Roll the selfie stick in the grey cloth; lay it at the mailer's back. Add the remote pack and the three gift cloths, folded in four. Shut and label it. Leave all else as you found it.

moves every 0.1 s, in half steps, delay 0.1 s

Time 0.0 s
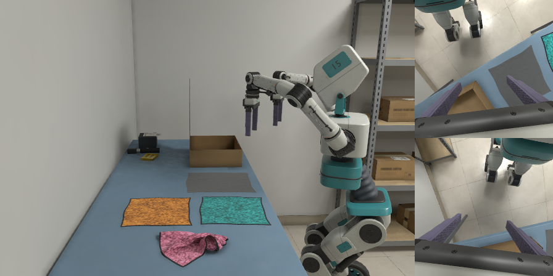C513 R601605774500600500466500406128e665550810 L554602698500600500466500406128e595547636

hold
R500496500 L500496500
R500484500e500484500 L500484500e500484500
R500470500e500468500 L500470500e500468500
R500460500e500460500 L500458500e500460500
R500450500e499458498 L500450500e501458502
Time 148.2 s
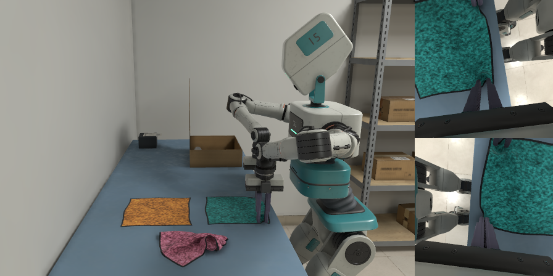C513 R553652610499600494400500500002e534563683 L549652558500600505600500499016e569562486

hold
hold
hold
L502506499500500500495
hold
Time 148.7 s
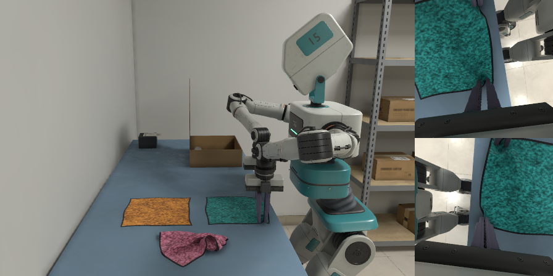C513 R553652610499600494400500500002e534563683 L549652558500600505600500499006e570562485

L500506500499500498497
hold
hold
hold
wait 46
L499496498
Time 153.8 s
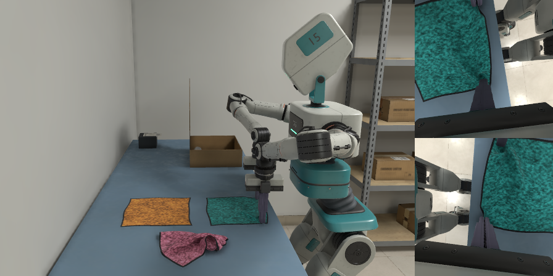C513 R553652610499600494400499500002e534563683 L549652558500600505600500499000e569562486

L499488498500500500540
L493484498494500500540
L489486498490500502540
L487492500494500500540
L490498502497500499540
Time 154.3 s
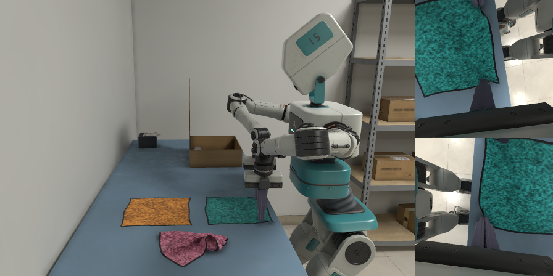C513 R553652610500600494400500500002e534563683 L548649557500600501600500499019e567559488

L494500502500500500526
hold
hold
R501504502495500498500 L506502504
R501500502487500499500 L512504508
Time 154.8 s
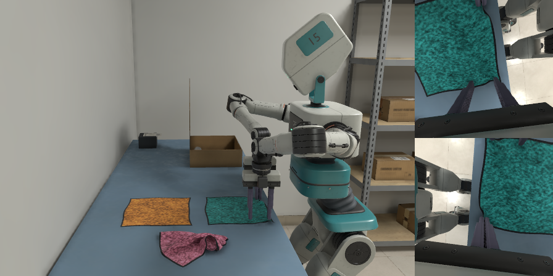C513 R553652610500600494400500500002e534563684 L547649558500600500600500499056e566559489

R501498502485500499500 L514506514
R501498502485500501500 L512508515
L510510509
R500500500497500499500 L506512504
L503512501e493498509
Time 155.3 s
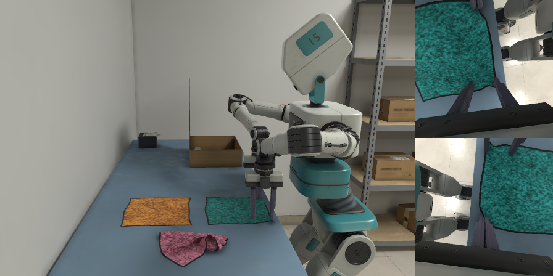C513 R553651610500599483400500500002e535565692 L550651561500600500600500499056e563560491

L501512502
hold
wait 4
R498502501
hold
hold
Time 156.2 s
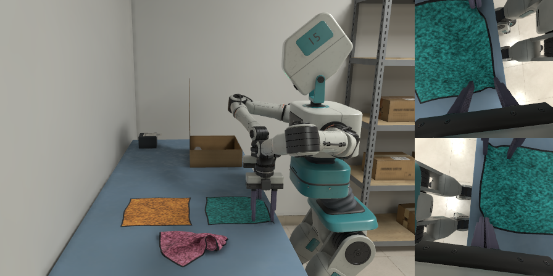C513 R553651610500598483400500500002e535565692 L550652561500600500600500499056e563559491

L500504500500500500492
hold
hold
hold
L499504498500500500492
hold
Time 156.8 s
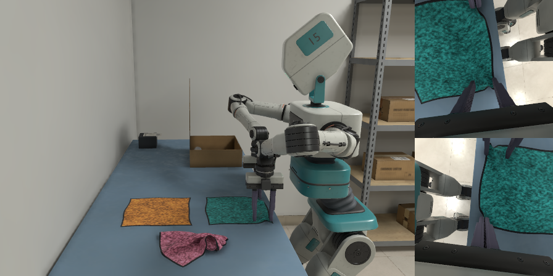C513 R553651610500598483400500500002e535565692 L550652561500600500600500499041e563559491

hold
hold
L500504500500500500492
hold
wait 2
L499504498500500500493
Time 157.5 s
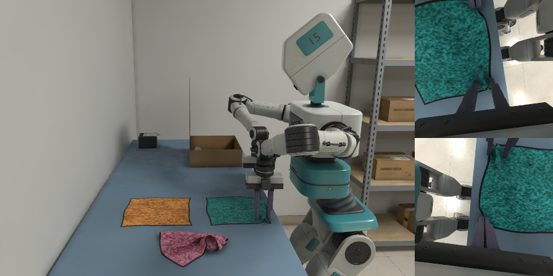C513 R553651610500598483400500500002e535565692 L550652561500600500600500499033e562559491

hold
L499504498500500500493
hold
L500504500500500500492
hold
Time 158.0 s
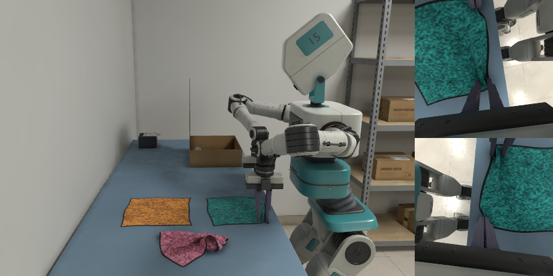C513 R553651610500598483400500500002e535565692 L550652561500600500600500499013e562559491

hold
L499504498500500500495
L499504498500500500495
hold
hold
L500506500500500500495
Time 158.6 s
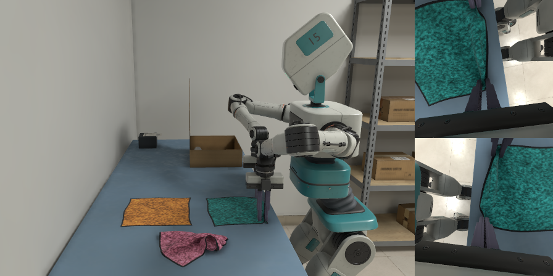C513 R553651610500598483400500500002e535565692 L550652561500600500600500499010e563559491

hold
hold
hold
L499506498500500500496
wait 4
R500498500502500499500 L501500497502500499500
R499494498504500500500 L499494498506500500500
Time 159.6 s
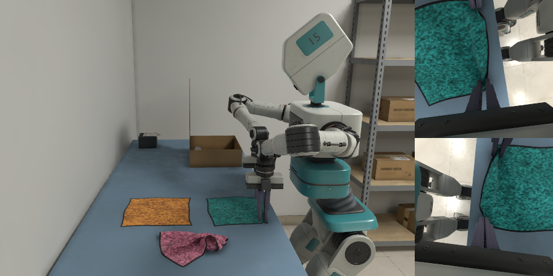C513 R553651610500599483400500500002e535565692 L550652561500600501600500499009e563559491

R497486499508500499500 L499486498510500498500
R496480500510500498500e499474479 L497476499515500499500
R493474498506498498500 L494470500512498498497
R489470500503498497500 L491466499505498496497
R481466501502498495500 L485464499500500496497
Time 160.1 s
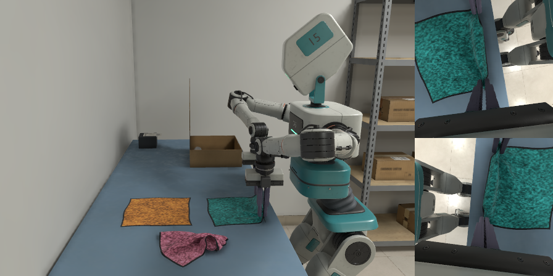C513 R551645610502599489400502499002e535560689 L549645561502599511600498500008e571560485

R474462499500498494500 L482464498500498494497
R470464498500498494500 L480466497500498494497
R468466499500498494500 L476466498500498494500
R463468499501498491500 L471470498501498491500
R459472498501496491500 L469472497500496489500e486482514
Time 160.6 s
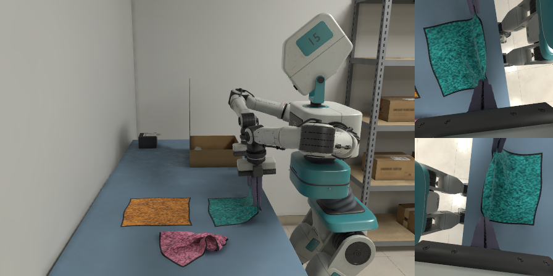C513 R543635609509599490400509498002e536558691 L543635560508599511600492502003e570557486

R454478498501496491500 L466476495500496489500
R452482498501498491500 L464480496499496492500
R452486496500496489500 L464486496500496489500
R452488496500496489500 L464488494500496489500
R452490496500496489500 L464492494500496489500
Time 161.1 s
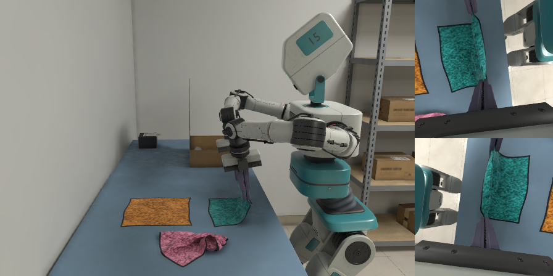C513 R529630609520598490402519494002e535560688 L533630559518598512598481506003e565554491

R452494498501496491500 L464494496500496489500
R452502498501496491500 L464502496499496492500
R454512498501498491500 L464512496500496494500
R456524497502498493500 L468524495502498493500
R457534499502496495500 L469532497502498493500
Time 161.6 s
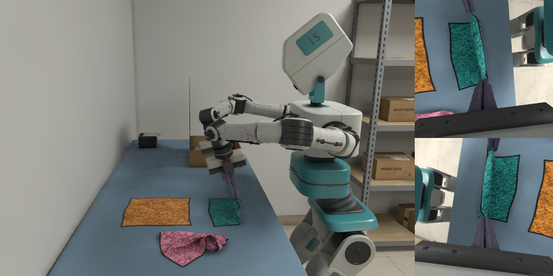C513 R517632608529595492405528491002e533565680 L523632558526596513596472509003e558557496

R461536499500496496500 L471536496500496494500
R466536500501498497500 L475536496499496496500
R470534498502498499500 L478534498e486510514
R472532500 L480532497500498500500e488508513
R475532501500498500500 L482530496500498500500
